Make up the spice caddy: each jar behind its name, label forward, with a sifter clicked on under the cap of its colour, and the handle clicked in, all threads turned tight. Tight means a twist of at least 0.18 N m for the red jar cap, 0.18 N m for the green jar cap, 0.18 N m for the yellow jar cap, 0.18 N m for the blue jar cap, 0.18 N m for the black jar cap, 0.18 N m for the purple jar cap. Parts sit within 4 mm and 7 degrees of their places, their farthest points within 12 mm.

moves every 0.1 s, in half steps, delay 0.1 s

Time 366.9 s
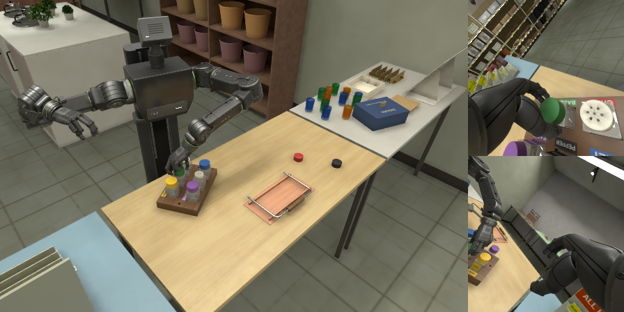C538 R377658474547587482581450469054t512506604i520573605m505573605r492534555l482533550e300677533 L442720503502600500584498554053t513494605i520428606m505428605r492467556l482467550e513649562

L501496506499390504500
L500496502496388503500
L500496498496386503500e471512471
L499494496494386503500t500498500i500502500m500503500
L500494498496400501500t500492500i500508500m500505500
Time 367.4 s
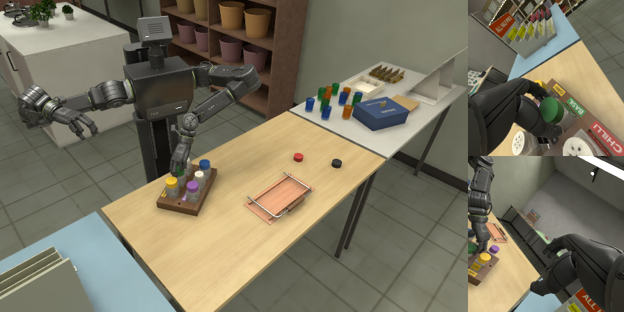C538 R377658474547587482581450469054t512506604i520573605m505573605r492534555l482533550e300677533 L443720504500600501517499599053t513494605i520428606m505428605r492467556l482467550e509646559

L500496500496418501500t500490500i500510500e453502465
L500496502498446498500t500496500i500505500m500505500
L502498502t500502500m500505500
Lt501501500i499502500m501500500
L502500502500500500500t502483497i499509498m500506498r500500499l500500499
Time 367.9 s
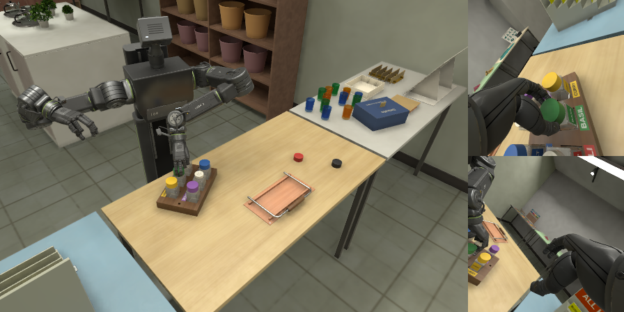C538 R376658474547587482581450469054t512506604i520573605m505573605r492534555l482533550e300677533 L443719504500600500480500598042t512489605i521435606m505436605r492467556l482467550e503646555

L500500502500518500500t503466490i498517496m500513495r500500497l500500498
L500500502500538500500t505457483i498523493m499519493l501500498
L500502502500564500500t505462486i497522494m499516495r500500497l501500498
L501504504500586500500t505465487m500516495l501500498e544500533
L501506504500600500500t504472492i498517496m500512497r500500498
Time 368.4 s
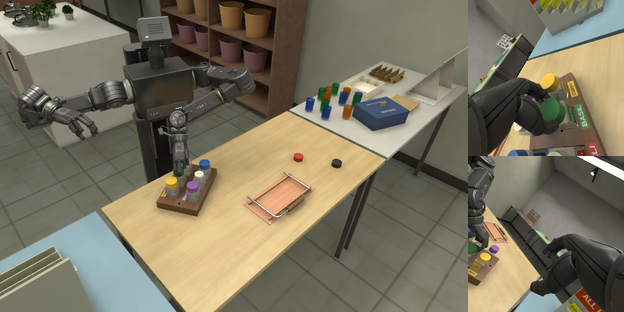C538 R377658474547587482581450469054t512506604i520573605m505573605r492534555l482533550e300677533 L443720504501600500502500600036t512485604i520436605m504437604r492467552l483467547e508647558

L499508504500606502500t502478494i499514497m501509498r500500498l500500498
L499510504502606502500t501484497i499511498m501506499r500500498
L500510502500602502500t501490499i499508499m501503500r500500498l500500498
L500510500498590502500t501492499i500507499m500503500r500499498
L500508500498574502500t502491499i500509499l500499499
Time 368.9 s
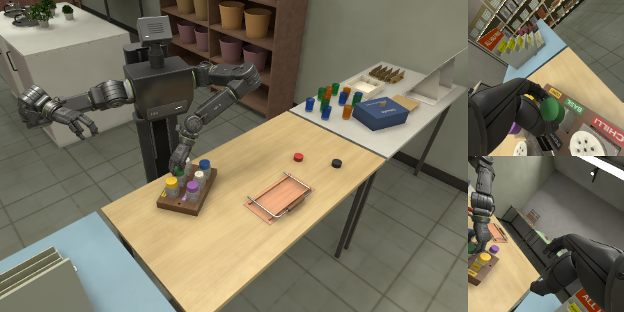C538 R376658474547587482581450469054t512506604i520573605m505573605r492534555l482533550e300677534 L442720504501600501567499574038t511487604i520436605m505437604r492467549l482467545e512645562

L500508502498550502500t502484497i499511498m500506499
L501508504500530502500t501475494i498515497m500509498r499499499
Lt500468491i498518496m500511497l500499499
Lt500468490i499519496m500511497
Lt499469491r500499499
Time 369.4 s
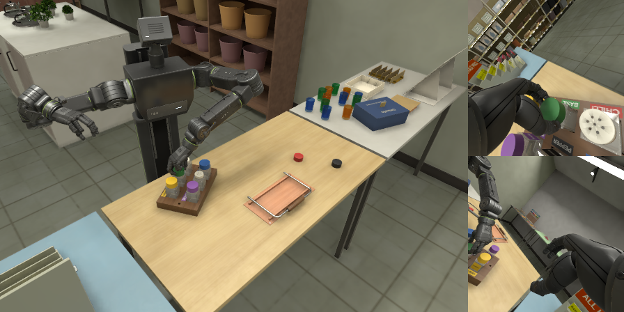C538 R377658474547587482581450469054t512506604i520573605m505573605r492534555l482533550e300677534 L442720504500600499585501553036t514487604i519437605m504439604r491465548l482466543e514651562

Lt499471492i499517496m501510498
Lt499474493i498515497m501508498r500499499
Lt498479496i498512498m501506499l500499500
L501508504502512500500t497485498i499509499m500503500
L501508504502538498500t497487498i500508499
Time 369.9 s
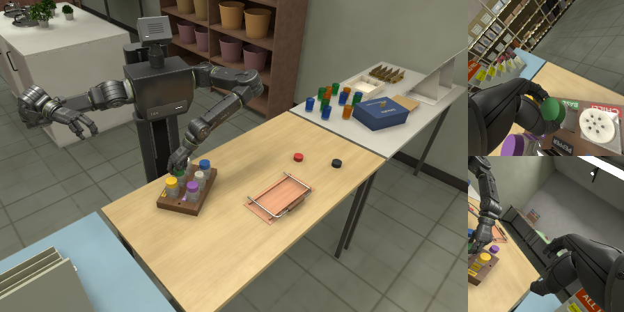C538 R376658474547587482581450469054t512506604i520573605m505573605r492534555l482533550e300677534 L442720504500600499586501552037t513487604i520437605m505438604r491464547l482465543e515652562

L500508502502562498500t497488498m501502500
L501510504502580500500t497487498i500509499m501503500
L501508506500576502500t497483497i499512498m501505499e484564478
L499508506500554502500t496478495i499514497m500507498
Lt495477494i499515497m500508498
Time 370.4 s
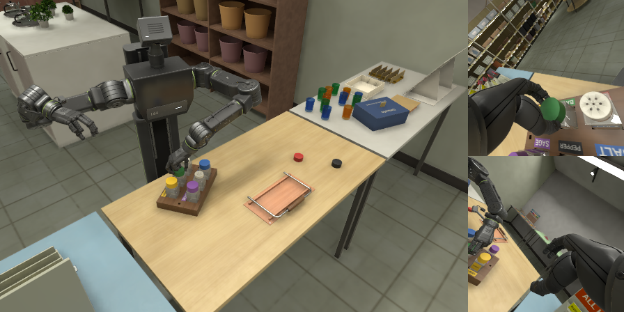C538 R376658474547587482581450469054t512506604i520573605m505573605r492534555l482533550e300677533 L442720503500600499599500515037t515487604i520436605m505438604r491464547l482465543e513664559

Lt494476494
L501508508t493475494i499516497
Lt492476494
Lt491477494i500515497
Lt490477494m502506499
L501508506502506500500t490478494
L501508504502522500500t489479495i500514497m502505499
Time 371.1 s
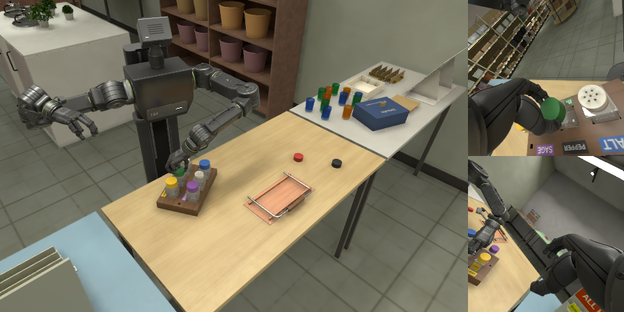C538 R376658474547587482581450469054t512506604i520573605m505573605r492534555l482533550e300677533 L442720503499600499600501508037t516486604i519436605m504439604r491464547l482465543e513664559

L500508502502542498500
L500508502502542500500t489480495i500513498
Li500514497
L501508506500516500500
Lt485477494i501516497
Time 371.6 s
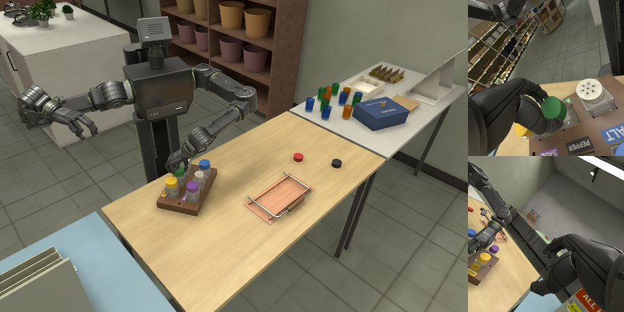C538 R376658474547587482581450469054t512506604i520573605m505573605r492534555l482533550e300677533 L442720503499600500600501491036t521486604i518435605m504440604r491464547l482465543e510667556

Lt484476493i501517497m502506499
Lt484475493
hold
Lt484476493i501515497
L501506508t494487498i501508499m501503499
L502504510t499499500i500501500m500501500
L500500512t499501500i500499500m500499500
L500496514t498502500i500499500m500498500
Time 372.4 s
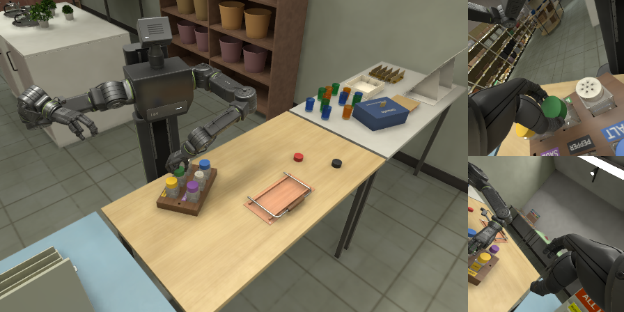C538 R376658474547587482581450469054t512506604i520573605m505573605r492534555l482533550e300677533 L442720503499600499599501490038t523487604i518434605m504440604r491464547l482465543e510667556

L500494514t498502500i500498500m501496500
L502494510t498502500i500497500m501496501
Lt495507500i501492500m501488501r500500501l500500501
Lt493506500i501494500m501488501r500502505l500502504
L500498502t493504500i501497500m501493500r500501504l500501503
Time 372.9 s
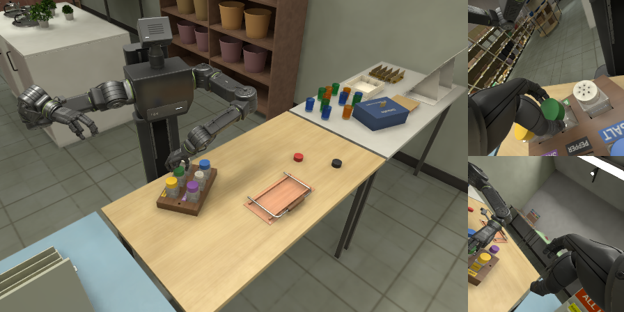C538 R376658474547587482581450469054t512506604i520573605m505573605r492534555l482533550e300677533 L442720504500600500599500488055t517494604i519426605m505427605r492465550l481466545e510667556

Ll501502504
Lt497500500m500501500r500502503l500500502
Li500501500r500502503
Ll500500501
L500488502
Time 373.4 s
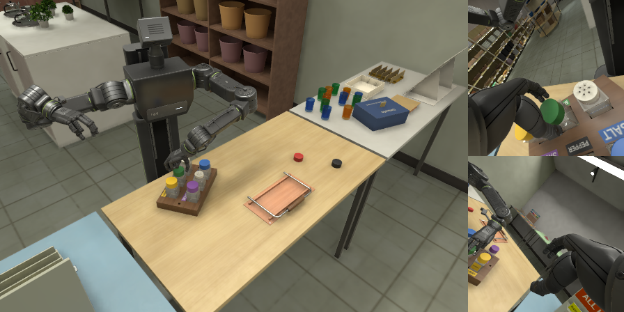C538 R377658474547587482581450469054t512506604i520573605m505573605r492534555l482533550e300677533 L442719504500600500599500488055t513495604i520427605m505427605r492467554l481466548e510667556

L503476504t499502500i500498500m500498500r500499501
L512456508500496500500m500497500l501500501e507470507
L527442514500490500500r500499501
L555442525500476500500t500501500m500499500
L585456536500462500500
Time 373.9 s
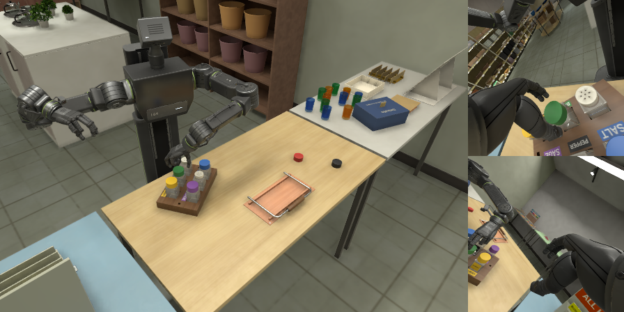C538 R376658474547587482581450469054t512506604i520573605m505573605r492534555l482533550e300677533 L446712505500600500600500493059t512496604i520425606m505425605r492466555l482467549e514662560

L613478545500450500500l500501501e586476601
L631500552500442500500e589488618
L639514555500438500500e583494630
L640520559502438500500e572500634
L642522559502438500500e560502638
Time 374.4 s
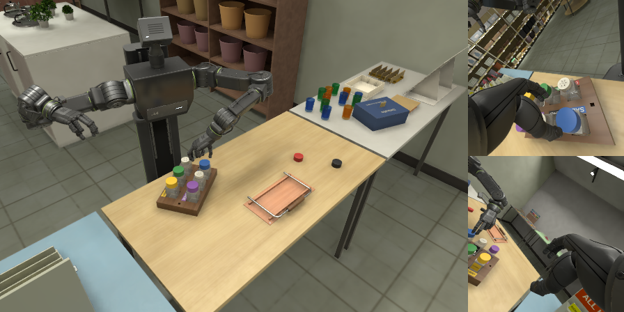C538 R377658474547587482581450469054t512506604i520573605m505573605r492534555l482533550e300677534 L473711516500600500594500535059t513497604i520425605m505425605r492466555l482467550e531659583

L642522559502438500500e548506638
L642522559500436500500e535508634
L642524557500436500500
L642524557500436500500
L644524556500438500500
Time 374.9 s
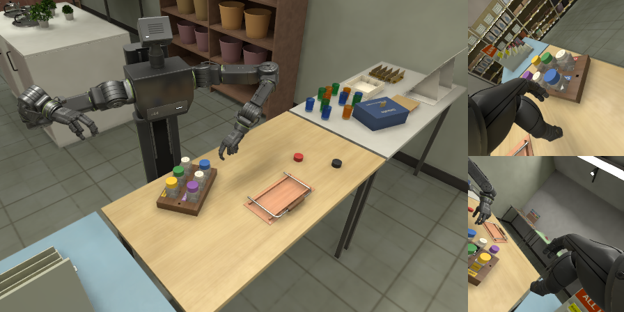C538 R377658474547587482581450469054t512506604i520573605m505573605r492534555l482533550e300677534 L502716527499600500569501572059t513497604i520425605m505425605r492466555l482467550e538661611

L644522556500438498500
L644524558502438498500
L642524559502436498500
L644524558502436500500
L644524556500436500500
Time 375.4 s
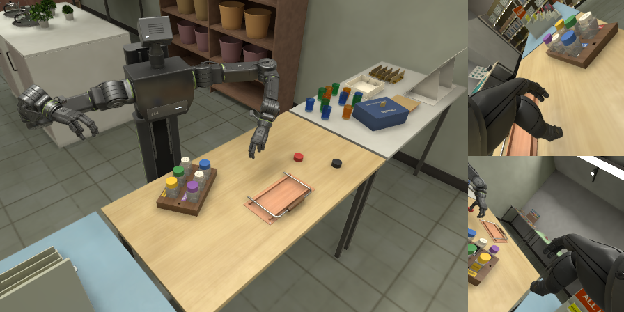C538 R377658474547587482581450469054t512506604i520573605m505573605r492534555l482533550e300677533 L528720538500600500536500593059t513497604i520425605m505425605r492466555l482467550e537666632

L644524556500436498500
L642524557500436498500
L642524557502436498500
L641522555502438498500
L639522553502438498500
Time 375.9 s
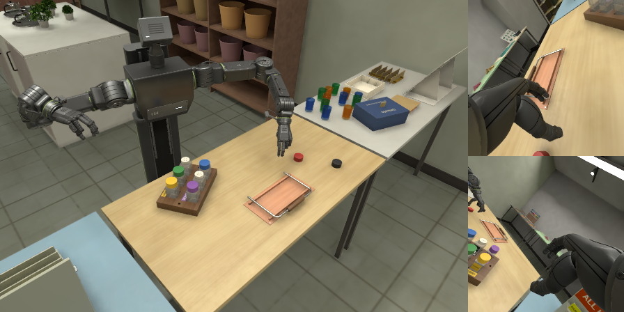C538 R377658474547587482581450469054t512506604i520573605m505573605r492534555l482533550e300677533 L556725549499600500493500600059t513497604i520425605m505425605r492466555l482467550e535668642

L626520547500444498500
L606520540500452498500
L574522530500466498500
L546522518500480498500
L522518508
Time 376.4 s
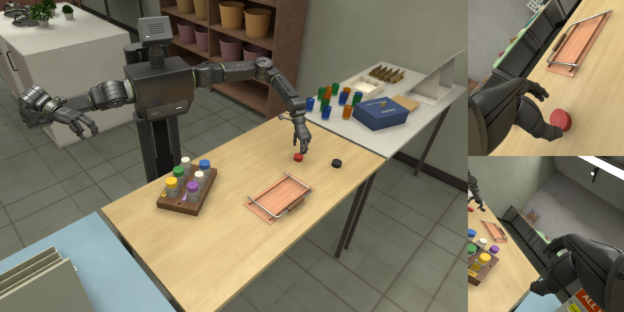C538 R377658474547587482581450469054t512506604i520573605m505573605r492534555l482533550e300677533 L577730557500600500462500593059t513497604i520425605m505425605r492466555l482467550e534669642

hold
hold
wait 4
L496498501
L496498499
hold
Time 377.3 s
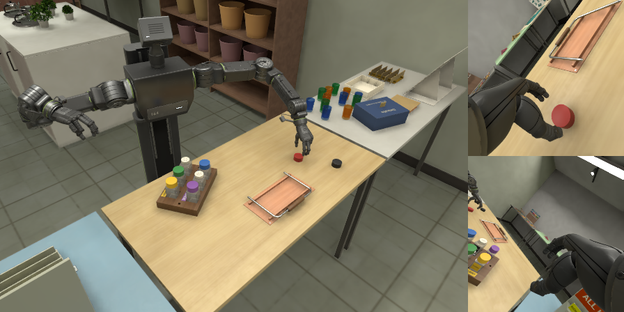C538 R377658474547587482581450469054t512506604i520573605m505573605r492534555l482533550e300677533 L577731557500600500462500592059t513497604i520425605m505425605r492466555l482467550e535669642

hold
hold
hold
L498508502
L496518503
L496536503
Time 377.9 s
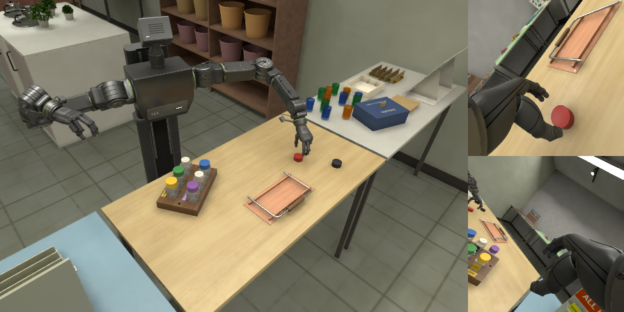C538 R377658474547587482581450469054t512506604i520573605m505573605r492534555l482533550e300677533 L577732557500600500462500592059t513497604i520425605m505425605r492466555l482467550e535669641

L498548502t500496500i500502500m500503500
L498546502t500491500i500508500m500508500
L498538502t500488500i500511500m500512500
L498522502t500498500i501500500m500502500
Lt501488499i500504500m500505499r500500499l500500499
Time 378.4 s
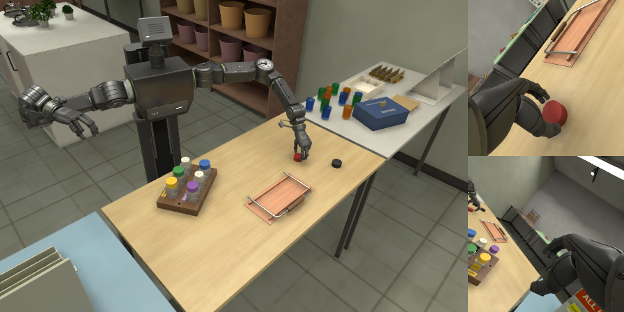C538 R377658474547587482581450469054t512506604i520573605m505573605r492534555l482533550e300677533 L577740557500600500462500592042t513488604i520433606m505434605r492466555l482467550e535670640

Lt502472493i499512498m500512497r500500498l500500498
Lt504459484i498522495m499521493l501500498
Lt504461483i498522494m499521492r500500498l501499498
Lt504461483i498524494m499522492r500500498l501499498
Lt504464486i498521495m500520494r500500498
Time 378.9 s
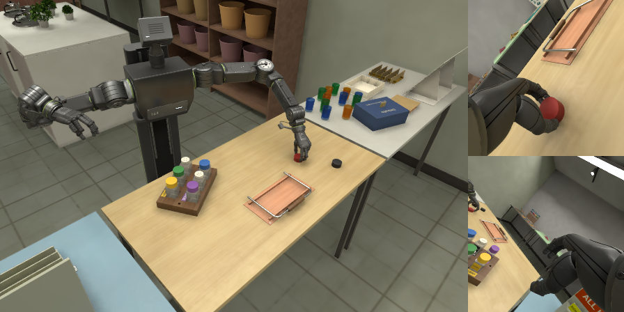C538 R377658474547587482581450469054t512506604i520573605m505573605r492534555l482533550e300677533 L577741557500600500462500592036t513483604i520434605m505435605r492466553l483467548e535671639

Lt503470489i498517496m500516495r500500498l500500498
Lt502476493i498513498m501512497r500500498l500500498
Lt501483496i499510499m501509498r500500498
Lt500488498i500507499m501507499r500500498l500500498
Lt499491498i500506499m500505499r500499498
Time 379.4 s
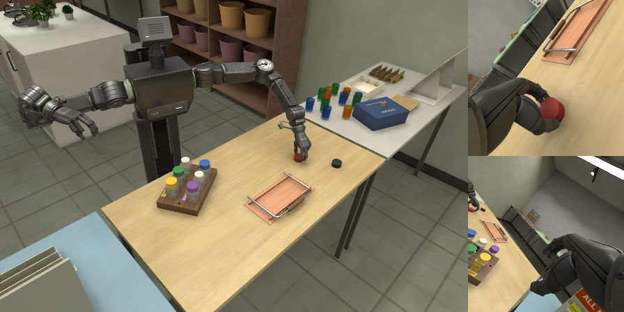C538 R377658474547587482581450469054t512506604i520573605m505573605r492534555l482533550e300677533 L577741557500600500462500592038t513484604i520434605m505435605r492466549l482466545e535671639

L498494500t499492498i499505499l500499499
L496484499t500488498i499506500m500506499
L485470486500498500500t502480496i499510499m500510498r500499499
L466460467t503470491i499515497m500515496
L440456445t503467489i498517496m499516495
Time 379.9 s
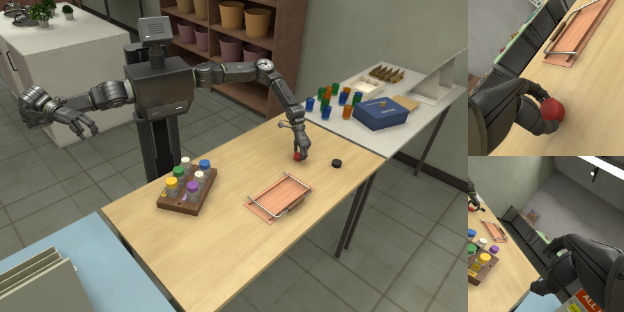C538 R377658475547587482581450469054t512506604i520573605m505573605r492534555l482533550e300677533 L574737554500600500461500592037t512484604i521435605m506435605r492465548l482466544e535670640

L418458423500498500500t503469490r499499499l500499499
L403462409t503471491i498515497
L396464400500498500500t503474492i499513497m500513496
L391466399500498500500t503478494i499511498m501511497e516488428
L389466399498496500500t502481496i499509499m501509498e514488416
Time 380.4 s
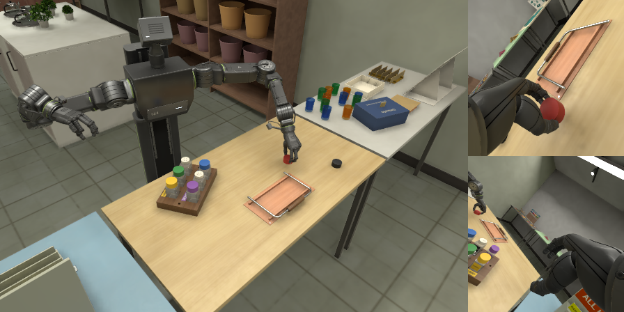C538 R377658474547587482581450469054t512506604i520573605m505573605r492534555l482533550e300677533 L557730537500600501460500592037t513484604i520435605m505436605r491464547l482465543e538669631

L388466402t501483497i499508499m500508498e509484411
L385466408t501485497e506488406
L378464416498498500500t501485497i499508499m500507498e502486406
L373464424e495482403
L367464438500496500500t501480496i499510499m500509498e492482404
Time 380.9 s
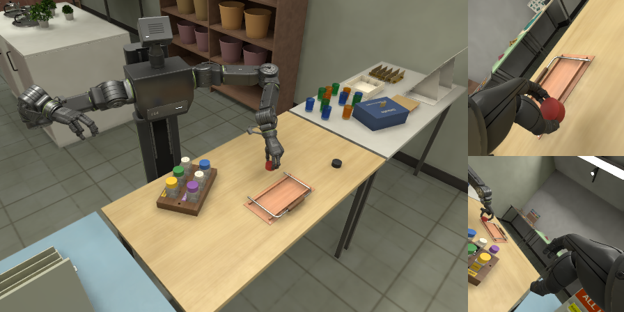C538 R377658474547587482581450469054t512506604i520573605m505573605r492534555l482533550e300677534 L533723518500600500458500591038t513485604i520434605m505435605r491464547l482465543e539666613

L362464451t501477494i499512498m500512497
L358462464t502475494i498513498
L356462478498498500500t502476494
L352462491498498502500t502477494i498512498e473468413
L353464505498496502500t502478494i499511498m500511497e465444413
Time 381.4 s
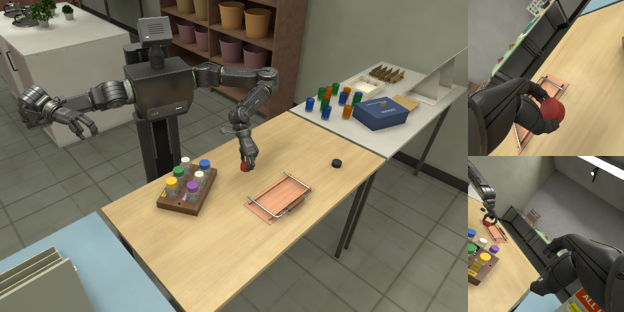C538 R377658474547587482581450469054t512506604i520573605m505573605r492534555l482533550e300677533 L502715510500600500456500590037t513485605i520434605m505435605r491464547l482465543e536662595

L353464517t501479495m500510497e455414414
L355466527t501480495i499510498e441398415
L356468535502498500500e427388415
L359468539502498500500t501481496e406380417
L359468541502496500500e387374422
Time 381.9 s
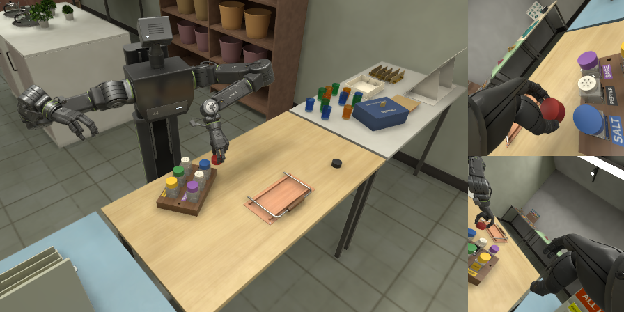C538 R377658474547587482581450469054t512506604i520573605m505573605r492534555l482533550e300677533 L475709514500600499455501589037t513485605i520435605m505435605r491464547l482465543e524643578

L361468542e369372433
L371476539t502479495e361382447
L388488534e369406458
L417502526500498502500t502478494e399444467
L448516519
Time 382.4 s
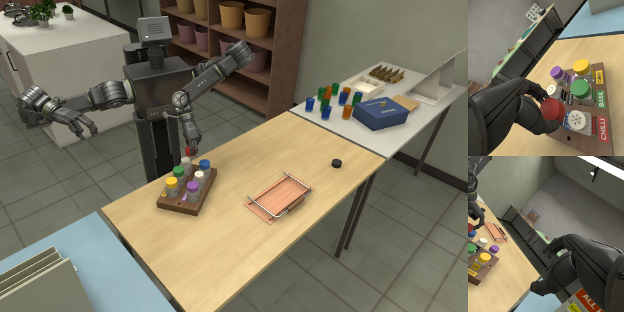C538 R376658474547587482581450469054t512506604i520573605m505573605r492534555l482533550e300677533 L449706521501600500453501588037t513485604i520434605m505435605r491464547l482465543e499621567

L475518510t502477494i499511498m500511497
L491514506i499512498
hold
L498502502500500500500
hold
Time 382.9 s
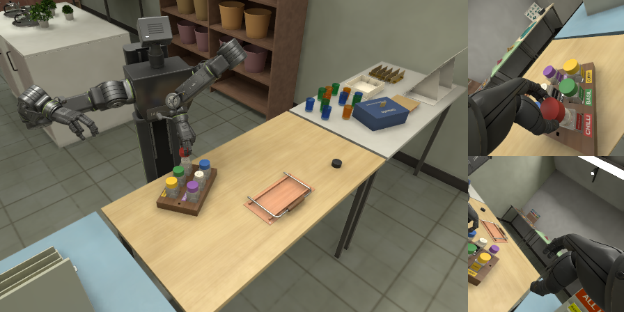C538 R377658474547587482581450469054t512506604i520573605m505573605r492534555l482533550e300677533 L447708522500600500453500588037t513485604i520434605m505435605r491464547l482465543e495621564

Lt501478495i498511499
hold
L503498504
Lt501480496i499510499m500510498
L503504504t501481496m500509498
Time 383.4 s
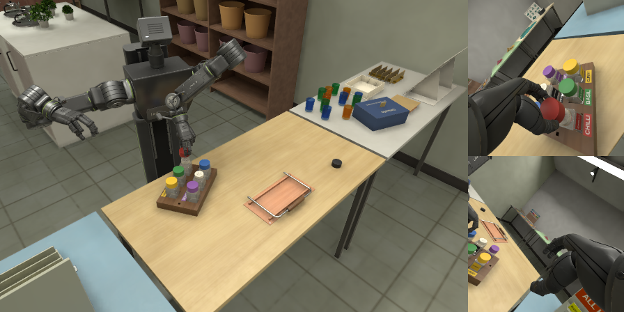C538 R377658474547587482581450469054t512506604i520573605m505573605r492534555l482533550e300677533 L447708522500600500453500588037t513485605i520434606m505435605r491464547l482465543e495621564

L503512504500500498500t501482496i499509499
L502524502t501483496m500508498
L502534502i499508498
L500540502i499509498
L501540504t501480495i499510498m500510497
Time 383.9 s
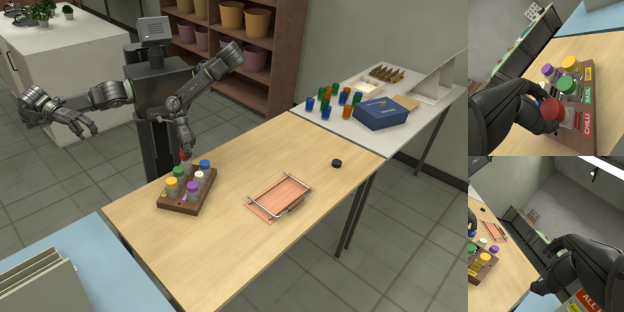C538 R376658474547587482581450469054t512506604i520573605m505573605r492534555l482533550e300677533 L447714522501600500453500588038t513485604i520434605m505435605r491464547l482465543e494624561

L501536504t502476494i499512498m500512497
L501530504t502474493i499513498
Lm500513497
Lt502475493m499512497
L500502502500500500500t502476494i498512498
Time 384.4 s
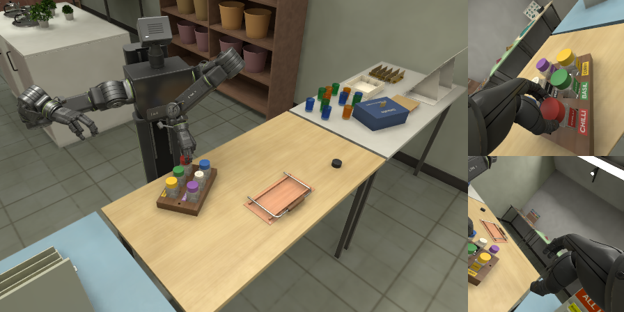C538 R377658474547587482581450469054t512506604i520573605m505573605r492534555l482533550e300677533 L447719522501600500453500588037t513485604i521435605m506435605r491464547l482465543e493628558

Lt502478494i498511498m500511497
Lt502480495i498510498m500510497
Lt502481496i499510499
L502500502500510500500t502482496i499509499m500509498
L502502502500526500500e514496512
L503502504500550500500t501482496e548514520
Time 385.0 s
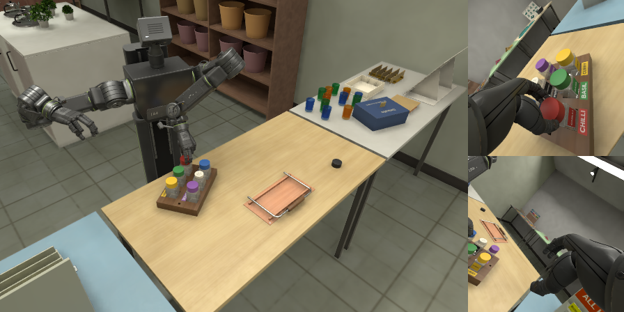C538 R376658474547587482581450469054t512506604i520573605m505573605r492534555l482533550e300677533 L447719522501600500459500591037t514485604i520434605m505435605r491464547l482465543e494628559

L503502504500576500500e589544531
L502502502500594500500t500479495i499511498m500510497
L504504501500604500500t500478494i499512498m500511497
L502502502500606500500t500477494
L502502502500608500500i498512498m500511497
